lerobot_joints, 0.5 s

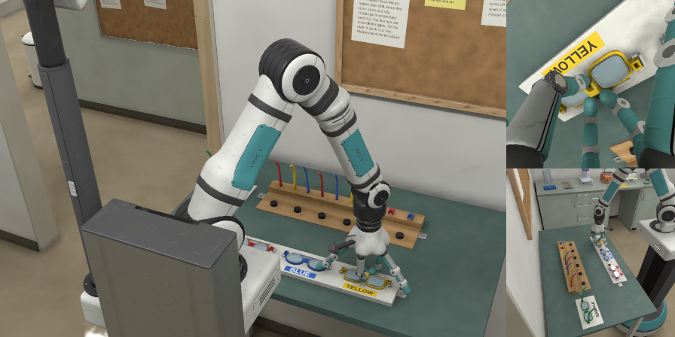R joints 35 28 127 -1 25 -34, 394 -231 38, 0 0 -100, 100 -1 0, 20, tips 0 -16 148, 109 -35 133, 11 16 147, -11 15 148, -113 -36 129. Torso joints 731. Base. Camera -775 -559 1146, 74 40 -55, 44 -89 -5
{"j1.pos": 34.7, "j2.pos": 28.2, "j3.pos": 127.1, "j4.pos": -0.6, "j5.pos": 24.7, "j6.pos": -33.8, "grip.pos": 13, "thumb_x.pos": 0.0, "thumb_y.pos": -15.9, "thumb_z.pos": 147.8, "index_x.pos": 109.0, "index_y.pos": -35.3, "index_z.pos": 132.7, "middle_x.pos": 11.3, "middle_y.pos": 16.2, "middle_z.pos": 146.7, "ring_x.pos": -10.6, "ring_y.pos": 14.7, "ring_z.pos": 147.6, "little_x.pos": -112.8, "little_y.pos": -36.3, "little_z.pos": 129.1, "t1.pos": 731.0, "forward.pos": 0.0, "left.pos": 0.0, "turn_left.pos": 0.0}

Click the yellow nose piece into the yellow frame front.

{"j1.pos": 34.7, "j2.pos": 28.5, "j3.pos": 127.0, "j4.pos": -0.5, "j5.pos": 24.7, "j6.pos": -33.9, "grip.pos": 1, "thumb_x.pos": 0.0, "thumb_y.pos": -1.3, "thumb_z.pos": 139.2, "index_x.pos": 101.4, "index_y.pos": -33.0, "index_z.pos": 138.2, "middle_x.pos": 3.0, "middle_y.pos": 3.8, "middle_z.pos": 140.7, "ring_x.pos": -3.5, "ring_y.pos": 5.0, "ring_z.pos": 140.1, "little_x.pos": -102.8, "little_y.pos": -33.1, "little_z.pos": 137.8, "t1.pos": 730.9, "forward.pos": 0.0, "left.pos": 0.0, "turn_left.pos": 0.0}
